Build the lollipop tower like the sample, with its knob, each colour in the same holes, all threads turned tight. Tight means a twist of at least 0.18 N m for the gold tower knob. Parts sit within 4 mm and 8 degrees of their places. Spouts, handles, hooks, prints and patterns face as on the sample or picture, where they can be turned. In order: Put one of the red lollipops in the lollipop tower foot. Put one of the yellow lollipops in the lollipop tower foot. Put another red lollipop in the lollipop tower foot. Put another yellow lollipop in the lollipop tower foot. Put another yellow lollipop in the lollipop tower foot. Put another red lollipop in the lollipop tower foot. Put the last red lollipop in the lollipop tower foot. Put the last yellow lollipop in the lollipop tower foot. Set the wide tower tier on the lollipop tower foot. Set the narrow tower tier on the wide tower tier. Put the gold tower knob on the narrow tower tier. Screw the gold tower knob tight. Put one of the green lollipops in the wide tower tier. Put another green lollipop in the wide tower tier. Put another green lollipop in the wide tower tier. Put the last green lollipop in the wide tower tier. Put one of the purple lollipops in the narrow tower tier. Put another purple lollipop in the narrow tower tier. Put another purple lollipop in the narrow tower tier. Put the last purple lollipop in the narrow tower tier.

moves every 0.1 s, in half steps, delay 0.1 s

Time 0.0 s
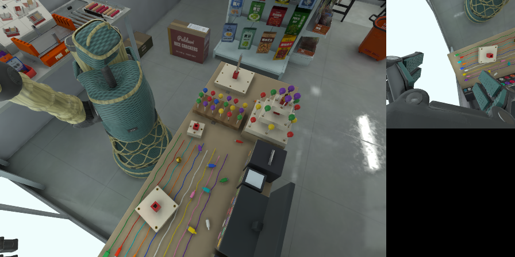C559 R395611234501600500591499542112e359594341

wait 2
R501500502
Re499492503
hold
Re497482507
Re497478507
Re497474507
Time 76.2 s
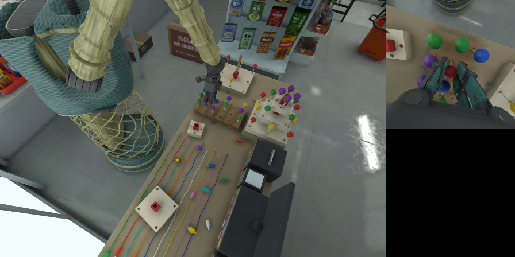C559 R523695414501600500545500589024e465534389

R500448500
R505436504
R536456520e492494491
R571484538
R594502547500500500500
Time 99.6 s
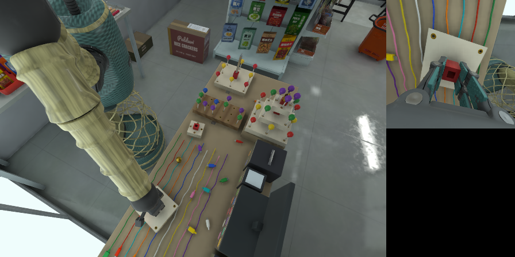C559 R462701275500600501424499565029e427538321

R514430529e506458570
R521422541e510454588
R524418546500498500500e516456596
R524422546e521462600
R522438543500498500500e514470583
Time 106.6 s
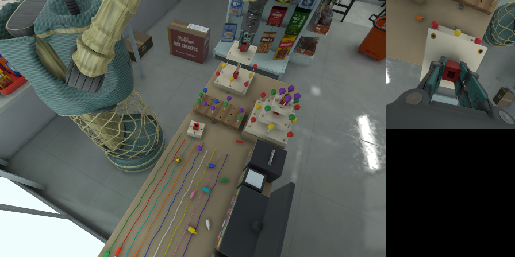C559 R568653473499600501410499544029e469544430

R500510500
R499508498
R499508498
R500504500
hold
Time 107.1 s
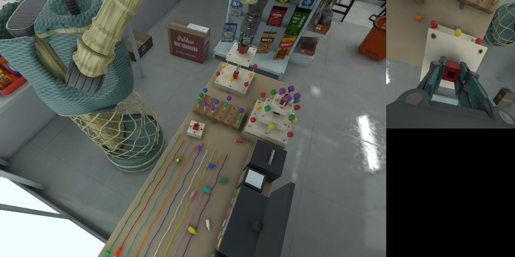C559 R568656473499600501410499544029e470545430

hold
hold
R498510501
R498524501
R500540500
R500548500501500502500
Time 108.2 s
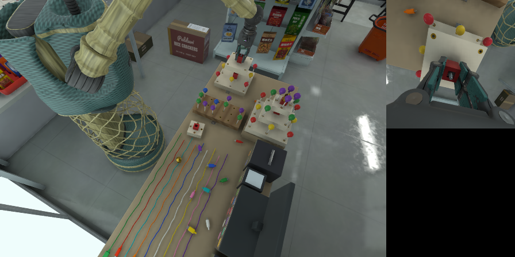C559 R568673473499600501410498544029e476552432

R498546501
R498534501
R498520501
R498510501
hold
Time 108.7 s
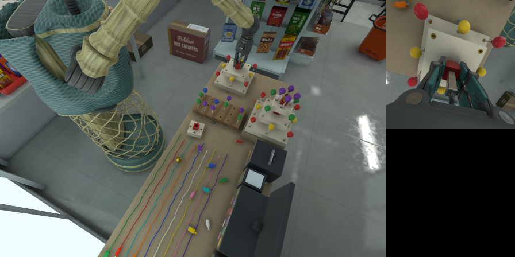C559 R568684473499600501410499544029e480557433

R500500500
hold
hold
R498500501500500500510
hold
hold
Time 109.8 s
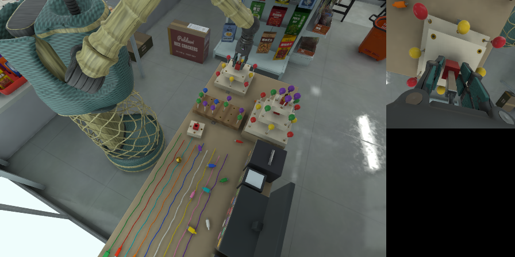C559 R568684473499600501410498544039e479556433

R487418472e464452480
R485416469
R487430472
R490448476500498500500
R490466476
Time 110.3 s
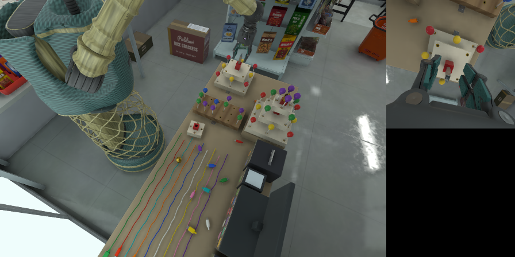C559 R565664466499600501410499543053e471545427

R488478474
R485490469
R482502460498498501500
R474512443498496501500
R465520425500496500500
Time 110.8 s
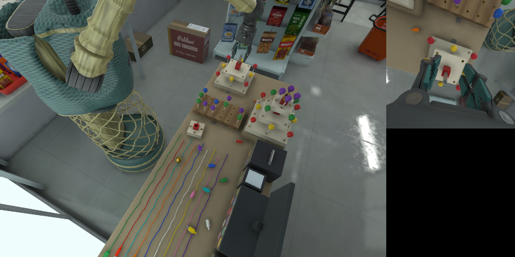C559 R561659458499600501409499542053e466539421

R459524412500496500500
R455526410500496500500
R452528412500496500500
R450528413500496500500
R449528412e480482453
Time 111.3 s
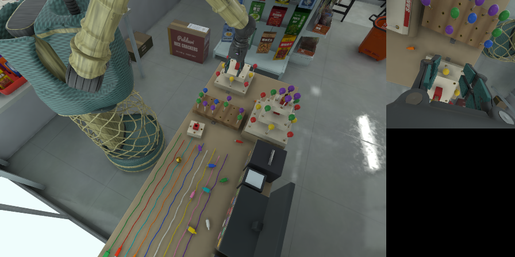C559 R550666435499600501408499538053e462533406

R447528413498496501500
R445526416498496501500
R442528419498496501500
R440528420500496500500
R440528420500496500500
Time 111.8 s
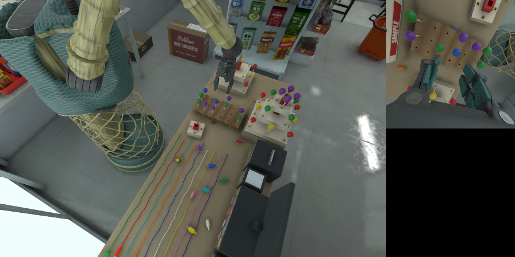C559 R535674412500600501406499535053e456528392

R438528421498496501500
R435526423498496501500
R435528427498496501500
R439528430500496500500
R446532437
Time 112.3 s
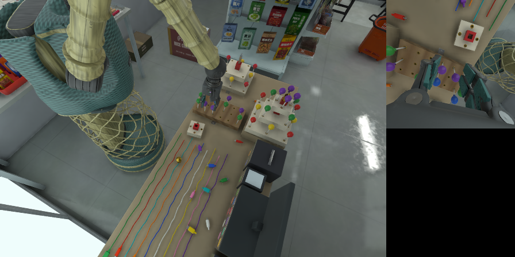C559 R518682391500600501405499531053e450526378

R452534445498498501500
R459538457497496499500
R467540466
R475538475
R488528489
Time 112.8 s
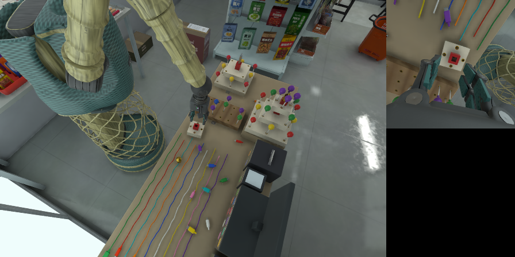C559 R506692377501600501404500529053e451528369

R498518497
R500510500
hold
hold
hold
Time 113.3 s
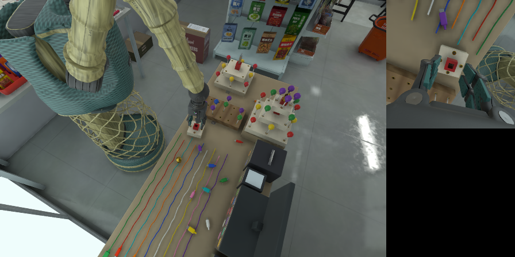C559 R504697375500600501404500529053e454530369

R499500503
hold
R499506503
R499516503
R499528503
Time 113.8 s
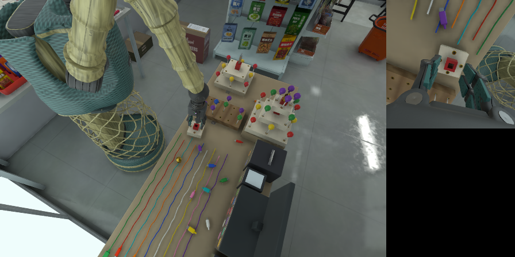C559 R504698375500600501404500529053e455530369

R499536503500502500500
R501536502
R500526500
R498516501
R498508501
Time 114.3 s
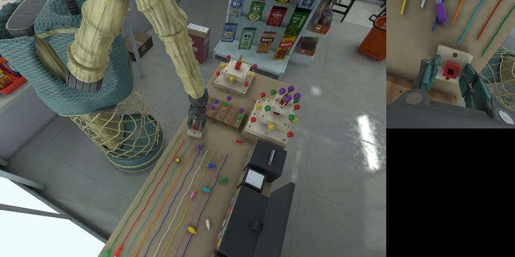C559 R504706375500600501404500529053e463535371

R500504500
hold
hold
R498498501500500500460
R499498503500500500460
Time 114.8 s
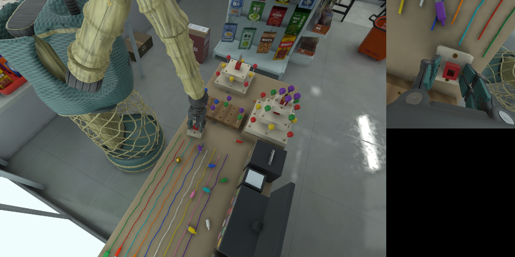C559 R504707375500600501404500529052e464536371

R501500502500500500460
R500500500500500500472
R500498500
R500486500
R501470502
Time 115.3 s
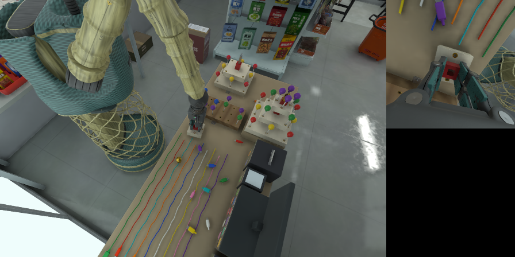C559 R504706376500600501404500529028e464536371

R501452506
R506436513e449464506
R515422524e440460514
R520412532
R521414534501502502500
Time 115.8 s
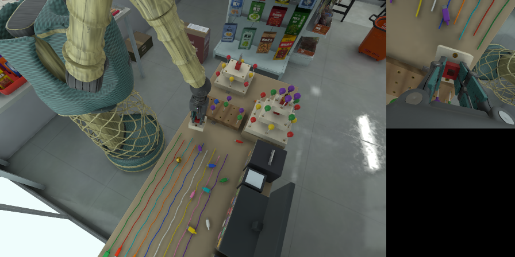C559 R506690379500600501404500530028e452528372

R520426532
R522446531500502500500
R523460533
R528470544500502500500
R537472555
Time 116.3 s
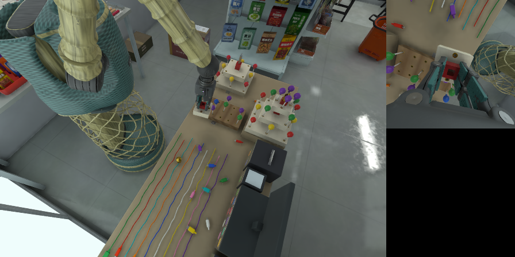C559 R512674388500600501405500531028e440521376

R546472570500504500500
R554470582
R556470590500504500500
R556470590502504499500
R557468587502504499500
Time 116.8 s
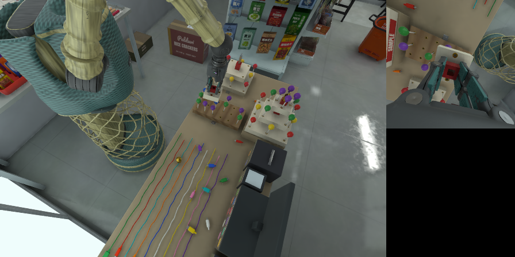C559 R526666409500600500406500534028e444522388

R557468587502504499500e521512555
R557468587502504499500
R555468588500504500500
R555470588500504500500
R557470587502504499500
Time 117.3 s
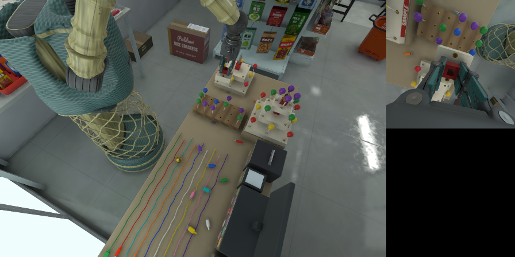C559 R542657433499600500407499538028e451525404

R558470589502504499500
R558468584501504497500
R551474581501504497500
R547480575502504499500
R546488570500504500500
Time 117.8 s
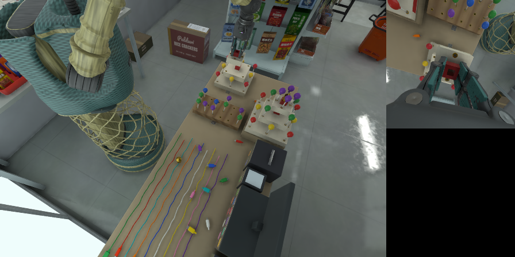C559 R557649456500600501409500541028e458532418

R546496570
R540502564502502499500e528536544
R532504551502502499500e521530537
R518510529e516520521
R507516512e510510508
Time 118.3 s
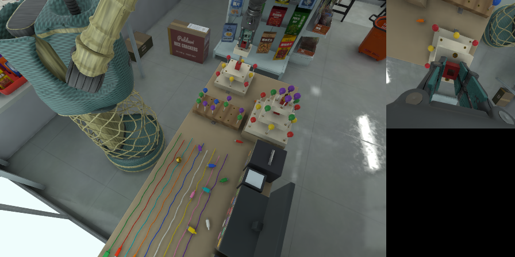C559 R568649472499600501410499543028e466542429

R501514502e506504501
R499506498e502502499
R499502498
hold
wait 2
R498500501
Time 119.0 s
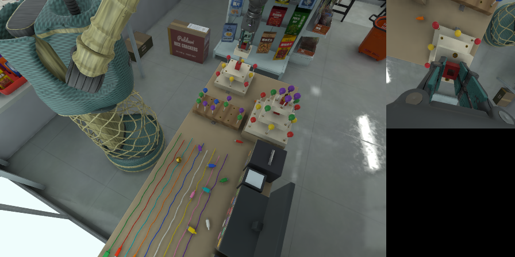C559 R568652473500600501410499543028e468544430

R498502501500502500500
R499506503499504498500
R499508503
R498510501
R500510500
R500510500
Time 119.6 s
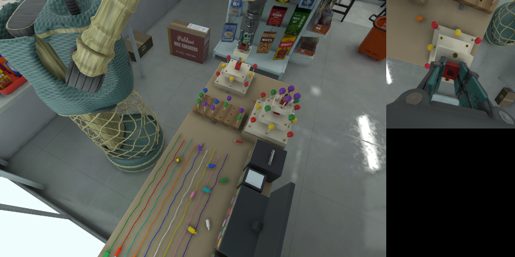C559 R568653473500600501411500545028e468544431

R500510500
R500510500
R500508500
R500508500
R498510501
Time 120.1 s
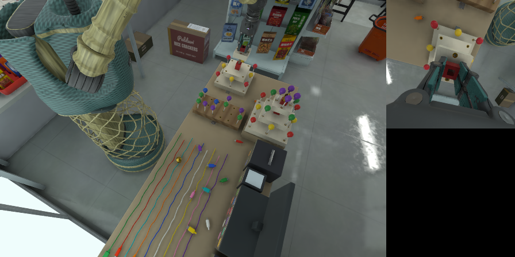C559 R568656473501600501411500545028e469545432

R498510501
R500510500
R500510500
hold
hold
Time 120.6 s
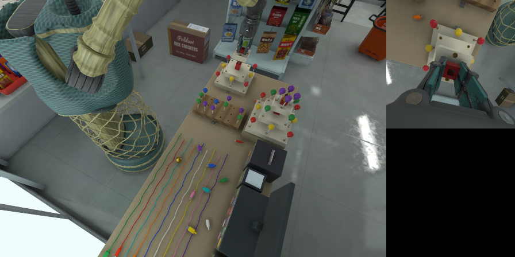C559 R568659473500600501411500545028e470546432

hold
R499512498
R500526500
R500538500
R498542501
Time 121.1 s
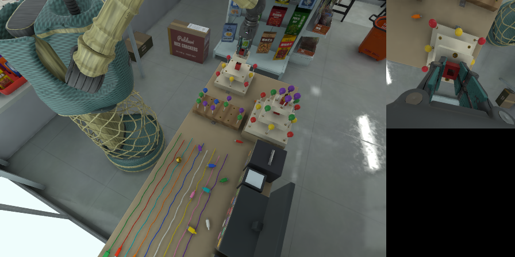C559 R568662473501600501411500545028e471547432

R498534501
R500522500
R500510500
R500504500
hold
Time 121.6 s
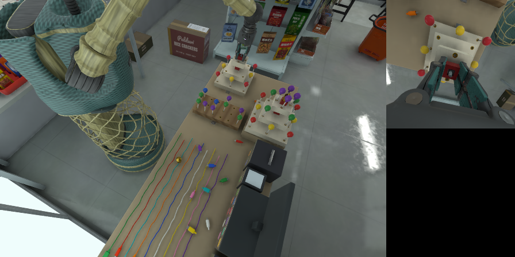C559 R568670473500600501411500545028e473550433

hold
R500502500500500500511
hold
hold
hold
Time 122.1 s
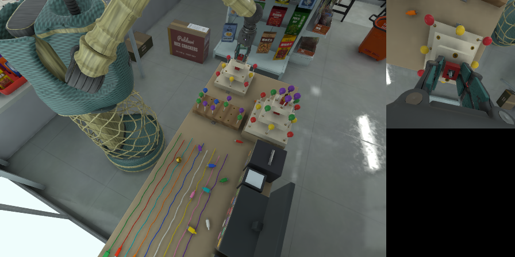C559 R568671473500600501411500545039e474550433

R497490499
R496478498
R494464490500498500506
R486452478500496500500
R481452470
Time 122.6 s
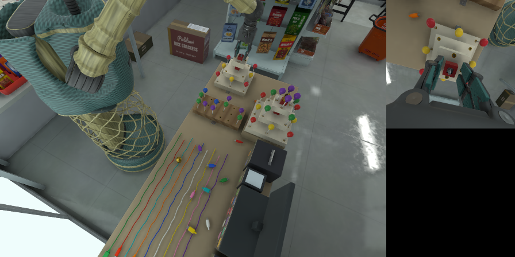C559 R567665471501600501410500544046e472548432

R480462468498496501500
R481478467499496503500
R478490462501494502500
R471498450500494500500
R461506437500492500500
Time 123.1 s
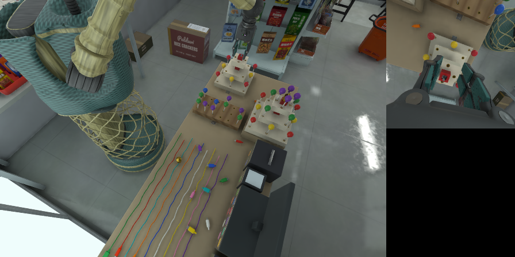C559 R562658461500600501408500540045e466540424

R454514427500490500500
R450520416500490500500e475470449
R447524408498490501500
R445522409498490501500
R446522411500488500500
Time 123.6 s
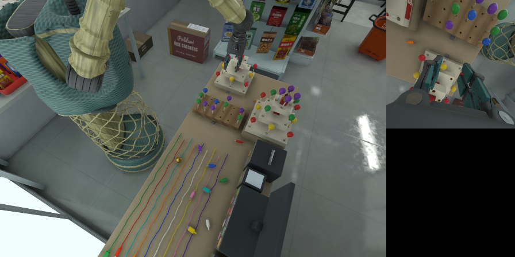C559 R548663440501600501405500532045e459532410

R446522411500488500500
R445522409498490501500
R446522411498490501500
R446522411498490501500
R446522411499488503500
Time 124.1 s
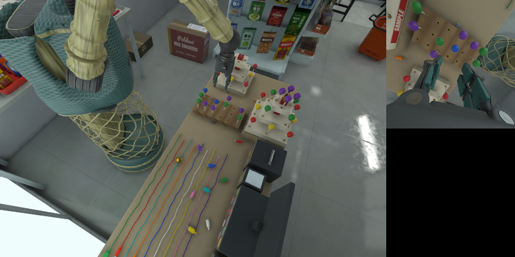C559 R533669415501600501402501522045e453526392

R446522411499488503500e477490441
R446522411500490500500e475492445
R446522411500490500500
R446520411498488501500
R445522409498488501500
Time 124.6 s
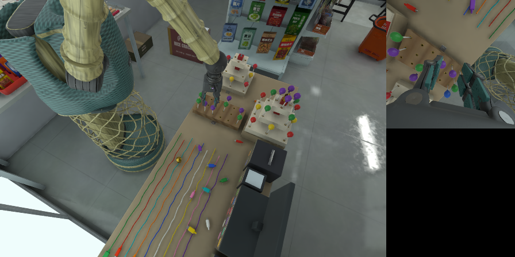C559 R518675391500600502401500511045e446524374

R446522411497490499500
R446522411497490499500
R446522411498490501500
R448522410498488501500
R447522408498488501500
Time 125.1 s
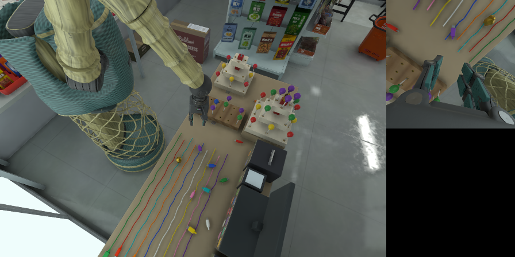C559 R503682366501600501400501501045e438524357

R446522411498490501500
R446522411498490501500
R451520418498490501500
R458518430498492501500
R467518443497494499500
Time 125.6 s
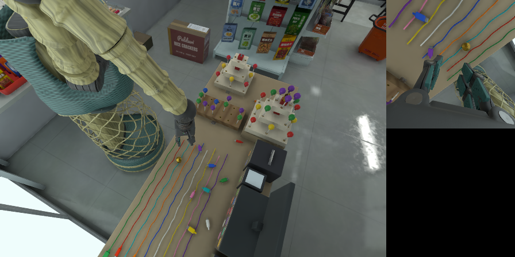C559 R489688343500600502400500491045e428527340

R474520455497494499500
R479528463
R481538467498496501500
R487540475
R493530488
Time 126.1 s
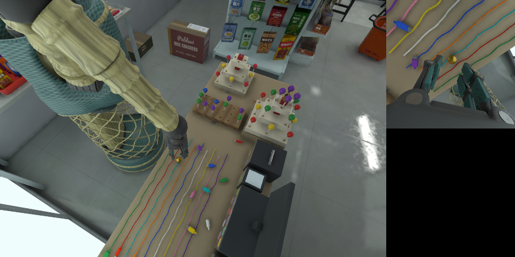C559 R483696331500600501401500486045e427531332

R498518497
R498510501
hold
hold
hold
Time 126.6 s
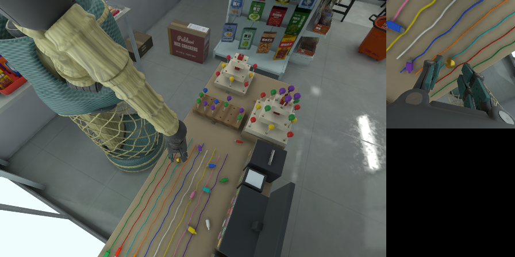C559 R482700330500600501401500486045e432533331

R501512502
R502528503
R502540503
R501544502
R499536503
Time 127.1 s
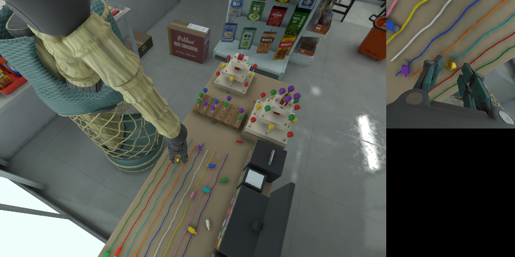C559 R482707331500600500401500486045e438536331

R499526503
R498514501
R500506500
hold
hold
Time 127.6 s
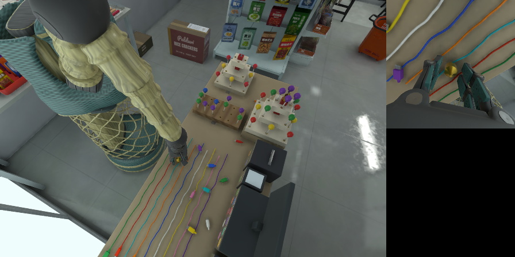C559 R482712331500600500401500486045e445540332

R499500503500498500460
R498500501500498500460
R500500500500500500460
R500498500500500500469
hold
hold
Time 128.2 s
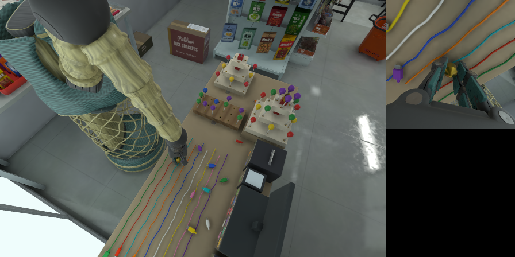C559 R482712331500600501401500485024e445540331

hold
R501486502
R501470502
R501456506
R504446514500498500500
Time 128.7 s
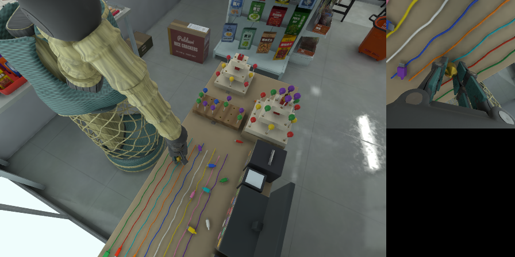C559 R483708331500600501401500485024e442538331

R514436526500494500500
R522430536500492500500e448466519
R522436538500492500500e458470519
R522446538500494500500
R522462536500494500500
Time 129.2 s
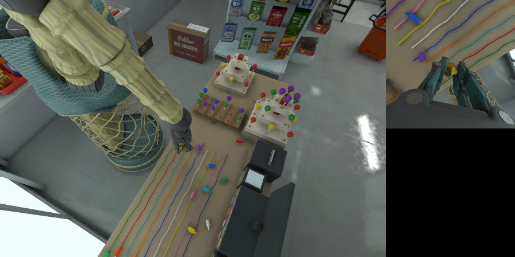C559 R487691339500600500402500479024e429530335

R523472537503492501500
R530476552503488501500
R540476567500486500500
R548476581500484500500
R554476589502482499500
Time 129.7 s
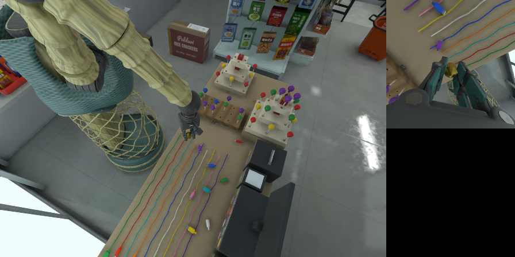C559 R496684353500600500405500470024e429527340

R554476589502482499500
R554476589502482499500
R553474592502482499500
R553474592502482499500
R554474589502480499500
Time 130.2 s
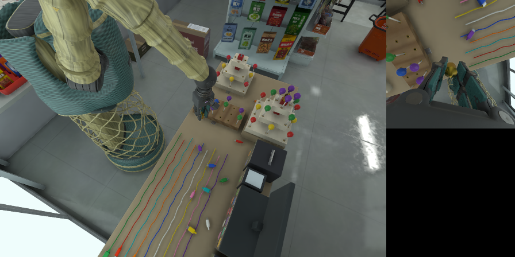C559 R510677378500600500411500454024e438527349

R555476588502480499500
R555476591502482499500
R555476591502482499500
R554474589502482499500
R554474589502482499500
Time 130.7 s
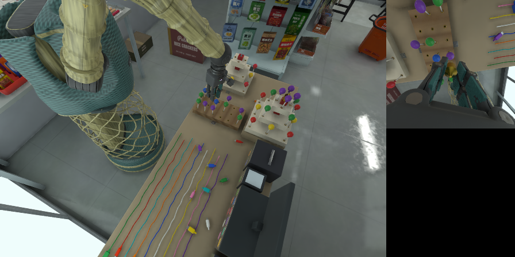C559 R525670402500600500421500438024e449529359

R554476589502482499500
R552476590500482500500
R554476589502482499500e538516549
R555476591502480499500e538518549
R552474590501480497500e540522545
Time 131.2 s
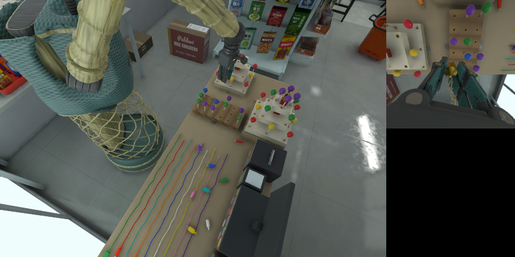C559 R540664426500600501433500426024e460533371

R554474589501482497500e539522547
R554476589502482499500
R552476590500482500500
R551476588500482500500
R552478586502482499500
